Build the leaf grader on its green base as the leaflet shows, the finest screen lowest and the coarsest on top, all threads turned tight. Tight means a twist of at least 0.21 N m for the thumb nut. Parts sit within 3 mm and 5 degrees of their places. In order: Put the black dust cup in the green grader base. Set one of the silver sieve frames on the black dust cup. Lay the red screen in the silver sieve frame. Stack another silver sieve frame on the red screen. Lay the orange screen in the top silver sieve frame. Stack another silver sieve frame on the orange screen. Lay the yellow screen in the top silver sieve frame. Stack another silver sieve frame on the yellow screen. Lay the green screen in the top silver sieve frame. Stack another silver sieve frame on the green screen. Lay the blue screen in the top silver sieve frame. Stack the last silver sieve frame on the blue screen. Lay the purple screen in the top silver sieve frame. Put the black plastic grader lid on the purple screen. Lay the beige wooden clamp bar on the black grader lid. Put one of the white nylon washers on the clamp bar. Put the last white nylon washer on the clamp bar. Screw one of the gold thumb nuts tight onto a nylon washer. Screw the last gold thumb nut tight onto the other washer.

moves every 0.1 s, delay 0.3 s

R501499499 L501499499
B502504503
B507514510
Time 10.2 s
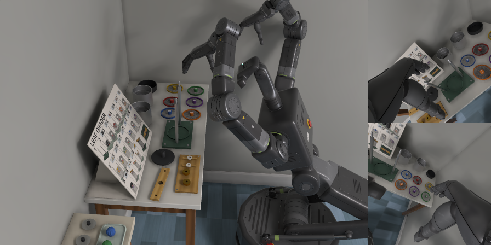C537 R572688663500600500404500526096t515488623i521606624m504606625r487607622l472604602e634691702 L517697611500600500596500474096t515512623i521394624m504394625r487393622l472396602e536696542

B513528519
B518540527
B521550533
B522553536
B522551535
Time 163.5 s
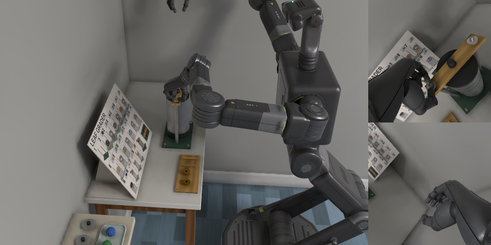C537 R495663695500600500403500478027t515526624i521568626m504568625r488568621l472570609e586645684 L491725597500600500593500463007t518469607i518438608m506455564r490458557l478459552e519676508

L501481499i499493499m500500506r500502503l500500503e502488501
L501477499m500500506r500501506l500501503
L501478499m500500506
L501483499l501502504
L501491499r500500502
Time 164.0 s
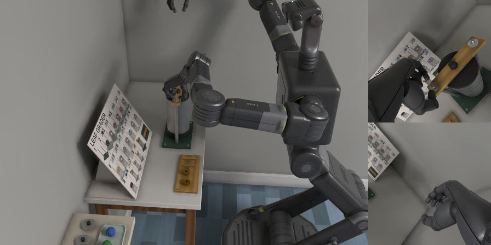C537 R495663695500600500403500478027t515526624i521568626m504568625r488568621l472570609e586645684 L491722597500600500593500463016t517475607i517432608m506456568r490460559l478459553e519673508

Lr500500502
Lm500500501l500500502
Lr500499501
hold
Lt500500501i500499503m500500501
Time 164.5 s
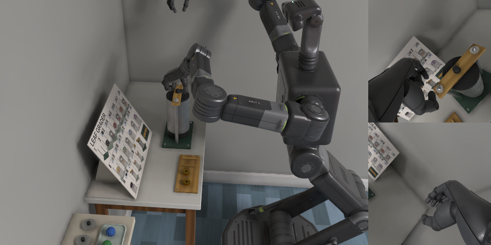C537 R495663695500600500403500478027t515526624i521568626m504568625r488568621l472570609e586645684 L491715597500600499593500463018t517476607i517430607m506456574r490460565l479461558e520670508

Lt501505508i500492511m499500511
Lt501518516i501478517m498488533
Lt500529516i503469513m499459547
Lt500529508i506474505m500445539
Lt498520501i506486500m502450518
Lt498509498m502472502
Lt498504499m501488499
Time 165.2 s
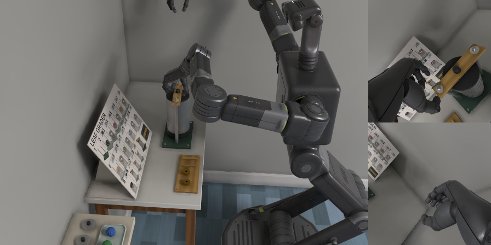C537 R495663695500600500403500478027t515526624i521568626m504568625r488568621l472570609e586645684 L491715597500600499593500463050t518492622i518408625m505446607r490460566l478461559e520670508

hold
hold
hold
hold
L500498495
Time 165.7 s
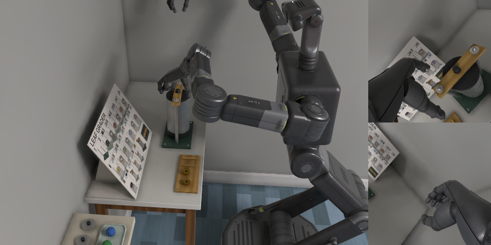C537 R495663695500600500403500478027t515526624i521568626m504568625r488568621l472570609e586645684 L491715597500600499593500463096t515512623i524394624m507394625r490460566l478461559e520670508

L500499489t500492502i500503501m500503500
L500508476t500486502i500508501m500509500
L501521465t500484501i500511501m500512500
L503532459t500488500i500512500m500512500e501515463
L506538459500499500500t500491499i500511499m500512500
L509541461t500489500i500511500m500512500
L511543463500498500500t500492500i500512500m500512500
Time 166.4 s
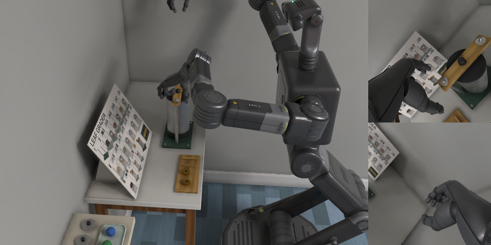C537 R495663695500600500403500478027t515526624i521568626m504568625r488568621l472570609e586645684 L491719589500600500593500463083t515500625i523403626m506402625r490460566l478461559e520673500

L512544464t500494500i500511500m500511500
L513543465500498500500t500496500i500505500m500505500e509522470
L513544464i500504500m500504500e511521471
L513544464500498500500t500497500e513523470
L513543465m500503500e514523473
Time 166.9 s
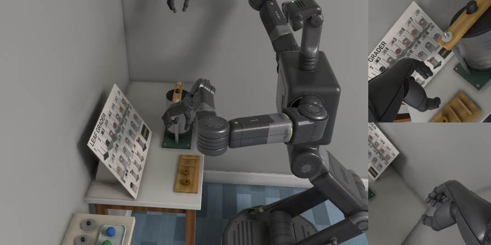C537 R495663695500600500403500478027t515526624i521568626m504568625r488568621l472570609e586645684 L494740570499600500594500465051t515486624i523421625m506420625r490460566l478461559e522684482

L513541467m500501500
L511532473t500497500i500502500m500502500
L507521482t500499500i501500500m500499500
L504511491i500499500
Li500499500m500499500
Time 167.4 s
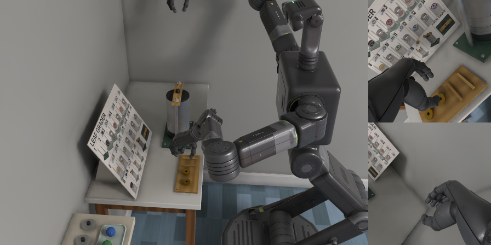C537 R495663695500600500403500478027t515526624i521568626m504568625r488568621l472570609e586645684 L500763552500600500595500467043t515483624i523424625m506425625r490460566l478461559e529695467

hold
hold
hold
L500504499
L500511499
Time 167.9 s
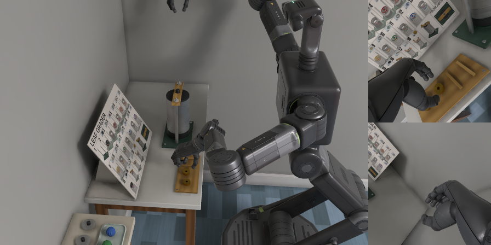C537 R495663695500600500403500478027t515526624i521568626m504568625r488568621l472570609e586645684 L502769548500600500594500467043t515482624i524424625m506424625r490460566l478461559e531699463

L500517499
L500518500t500497500i500503500m500503500
L501516500t500492500i500508500m500508500
L501512499t500498500i500503500m500503500e499504504
L501507499t500494499i500502499m500502499r500500499e499501502
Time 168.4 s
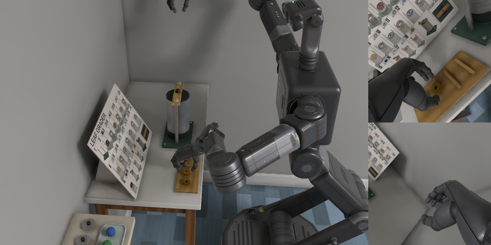C537 R495663695500600500403500478027t515526624i521568626m504568625r488568621l472570609e586645684 L502774548500600500594500467043t515482624i524424625m506424625r490460566l478461559e532701464

Lt499499500i500502500m500502500r500500501
Lt500496500i500504500m500505500
Lr500500501
Lt500496500i500505500m500505500
Lt500498500i500501500m500501500
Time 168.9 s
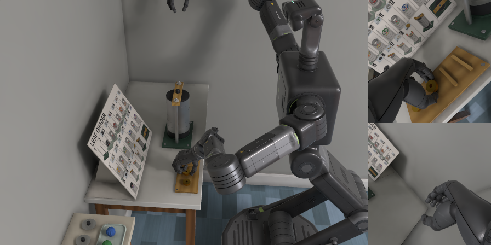C537 R495663695500600500403500478027t515526624i521568626m504568625r488568621l472570609e586645684 L502779548500600500594500467030t515475624i524430625m506430625r490460566l478461559e531704465

Lt500493498i500503499m500503499r500500498l501500499
Lt501490498i499504499m500503499r500500497l501500497
L501494499
L501485499t501491498i499506499m500505498r500500497
L501471504t500491498m500506498r500500497l501500498
L504457512t500490498i499507499l501499498
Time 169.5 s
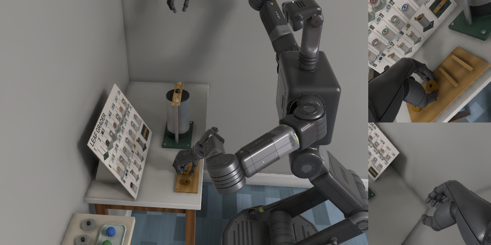C537 R495663695500600500403500478027t515526624i521568626m504568625r488568621l472570609e586645684 L502778548500600500594500467023t515472624i524434625m506434625r490460565l479461558e531704465

L507449523t501489497i499507498m499506498r500500497l500499498e486473518
L509449531t501487496i499508498m499507498l500500498
L510452535i499507498m500506498r500499497l500500498
L510454537t501488497l500499498
L510454538m500505498r500499498l500499498e485475538
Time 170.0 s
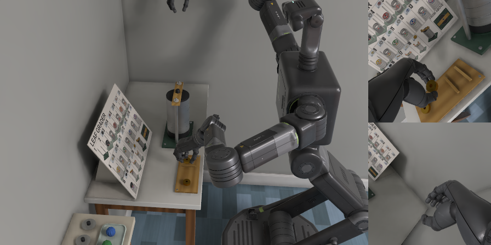C537 R495663695500600500403500478027t515526624i521568626m504568625r488568621l472570609e586645684 L503763553499600500594501467022t515472624i523434626m506435625r490460561l479460555e529696467

L509455539e487473541
L508457540r500499498l500499499e490475542
L506458542e493476545
L503460544i499506498e496476547
L499463546r499499499
